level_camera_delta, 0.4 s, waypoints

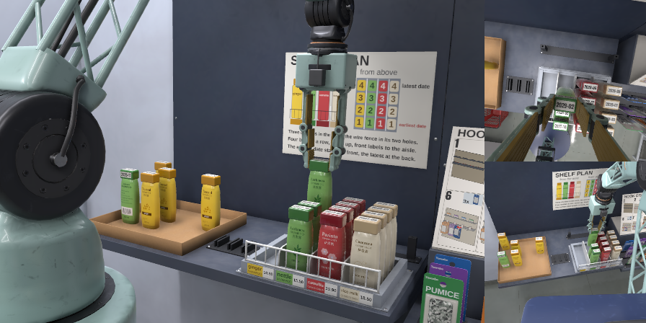R 190 193 1109, 0 100 0, 85 0 -52, 48. Base. Camera 453, 0 18 98, 100 -2 0

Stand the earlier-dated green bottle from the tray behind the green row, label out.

R495538496500500500494 B500500500
